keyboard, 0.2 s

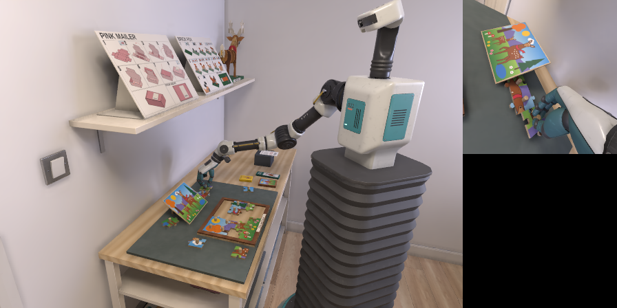R -124 695 1360, -2 100 1, -94 -1 -33, 4, tips 15 37 124, 24 54 125, 7 58 125, -10 42 59, -22 40 54. Base. Camera 742, 0 36 93, 100 -1 0

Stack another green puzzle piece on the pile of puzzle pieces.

> f3 x4
